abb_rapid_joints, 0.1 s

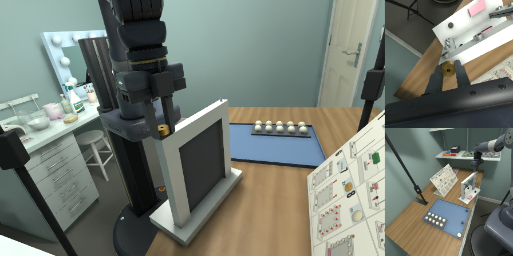R joints 24 39 67 0 74 165, 539 -209 291, 0 0 -100, 16 99 0, 25. Torso joints 580. Base. Camera 843 -413 454, -66 62 -43, 72 68 -12
MoveAbsJ [23.6,39.2,66.7,-0.1,74.2,165.4], vmax, fine, tool0;
g_MoveTo 25.2;
Set_torso [579.7];
Set_base [0.0,0.0,0.0];

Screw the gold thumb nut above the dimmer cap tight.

MoveAbsJ [23.6,39.2,66.7,0.0,74.3,165.4], vmax, fine, tool0;
g_MoveTo 35.2;
Set_base [0.1,0.0,0.0];
